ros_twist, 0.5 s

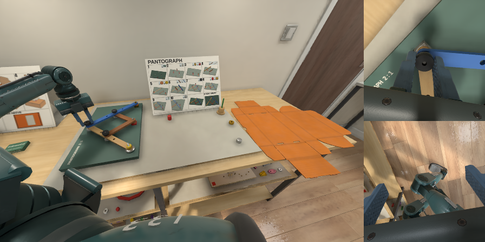R 247 -431 112, 0 0 -100, -84 -55 0, 110. L 328 604 72, 0 1 -100, 93 -38 0, 25. Base. Camera 108 34 421, 72 31 -63, 40 -92 0

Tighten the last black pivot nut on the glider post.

right_twist: {linear: {x: 0.000, y: 0.000, z: 0.000}, angular: {x: 0.00, y: 0.00, z: 0.00}}
right_gripper: {position: 0.110}
left_twist: {linear: {x: 0.000, y: -0.001, z: -0.002}, angular: {x: 0.00, y: 0.00, z: -2.13}}
left_gripper: {position: 0.015}
cmd_vel: {linear: {x: 0.000, y: 0.000}, angular: {z: 0.000}}
